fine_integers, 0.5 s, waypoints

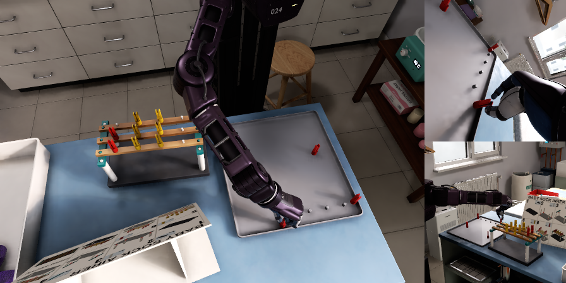R 622 -269 56, 25 -8 -97, 46 89 4, 7, tips 13 25 104, 13 53 106, 6 37 62, -8 34 55, -18 33 50. Base. Camera 768 -520 809, -50 20 -84, 42 91 -3
62161,-26857,5619,6906,27938,-308,722,1291,2511,10447,1297,5335,10566,560,3650,6190,-805,3365,5520,-1780,3291,4991,0,0,0

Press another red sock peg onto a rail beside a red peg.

62184,-26843,3708,6869,27905,-169,0,1300,3260,10451,1467,4230,10487,557,3675,6142,-807,3367,5503,-1764,3291,4995,-3,-3,0
